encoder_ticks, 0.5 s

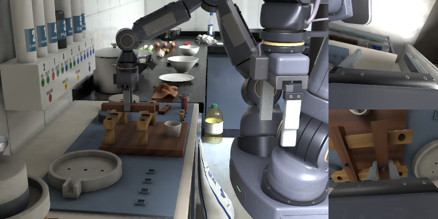R joints 2 25 -2 91 -21 64 15, 486 -281 152, 0 1 -100, 16 99 1, 25. L joints 46 -20 6 95 -13 92 -41, 215 439 336, 0 0 -100, 0 100 0, 110. Torso joints 511. Base. Camera 423 1070 565, -4 -95 -30, -100 4 0
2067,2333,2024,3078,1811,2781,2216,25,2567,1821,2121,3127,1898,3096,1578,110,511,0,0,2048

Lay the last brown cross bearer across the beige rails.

2068,2345,2018,3098,1802,2749,2229,0,2567,1821,2121,3127,1898,3096,1578,110,511,0,0,2048
